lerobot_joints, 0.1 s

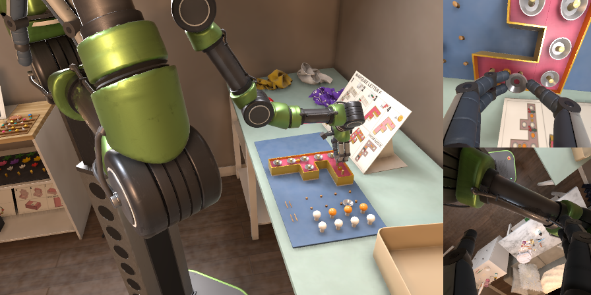R joints 29 79 128 20 115 -14, 234 -342 1600, 0 0 -100, 100 0 0, 126, tips 0 -75 146, 12 74 147, -12 74 147. L joints 34 20 64 -39 -85 -86, 458 553 890, 1 -2 -100, -56 83 -3, 26, tips 0 22 145, 12 -20 146, -12 -22 146. Torso joints 791. Base. Camera 625 -626 1736, -42 71 -56, 89 45 -9
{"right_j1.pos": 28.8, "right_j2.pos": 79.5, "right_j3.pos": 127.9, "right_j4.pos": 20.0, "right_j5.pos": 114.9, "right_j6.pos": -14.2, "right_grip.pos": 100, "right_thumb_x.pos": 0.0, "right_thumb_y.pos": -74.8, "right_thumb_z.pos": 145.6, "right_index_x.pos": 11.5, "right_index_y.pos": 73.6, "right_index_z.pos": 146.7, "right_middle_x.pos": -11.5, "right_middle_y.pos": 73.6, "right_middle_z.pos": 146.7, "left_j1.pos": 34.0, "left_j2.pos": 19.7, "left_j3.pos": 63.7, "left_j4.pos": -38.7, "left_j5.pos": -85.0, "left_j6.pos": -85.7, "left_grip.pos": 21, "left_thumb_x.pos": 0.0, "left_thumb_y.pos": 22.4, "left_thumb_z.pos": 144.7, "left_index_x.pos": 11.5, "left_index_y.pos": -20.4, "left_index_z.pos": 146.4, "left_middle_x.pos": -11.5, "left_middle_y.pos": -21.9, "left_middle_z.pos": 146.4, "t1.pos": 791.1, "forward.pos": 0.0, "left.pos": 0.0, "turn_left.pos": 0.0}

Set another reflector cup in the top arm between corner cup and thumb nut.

{"right_j1.pos": 28.8, "right_j2.pos": 79.4, "right_j3.pos": 127.8, "right_j4.pos": 20.0, "right_j5.pos": 114.9, "right_j6.pos": -14.1, "right_grip.pos": 100, "right_thumb_x.pos": 0.0, "right_thumb_y.pos": -74.8, "right_thumb_z.pos": 145.6, "right_index_x.pos": 11.5, "right_index_y.pos": 73.6, "right_index_z.pos": 146.8, "right_middle_x.pos": -11.5, "right_middle_y.pos": 73.6, "right_middle_z.pos": 146.8, "left_j1.pos": 35.0, "left_j2.pos": 19.1, "left_j3.pos": 64.3, "left_j4.pos": -38.9, "left_j5.pos": -82.6, "left_j6.pos": -88.1, "left_grip.pos": 9, "left_thumb_x.pos": 0.0, "left_thumb_y.pos": 12.6, "left_thumb_z.pos": 141.7, "left_index_x.pos": 11.5, "left_index_y.pos": -12.3, "left_index_z.pos": 144.2, "left_middle_x.pos": -11.5, "left_middle_y.pos": -13.2, "left_middle_z.pos": 144.2, "t1.pos": 791.1, "forward.pos": 0.0, "left.pos": 0.0, "turn_left.pos": 0.0}
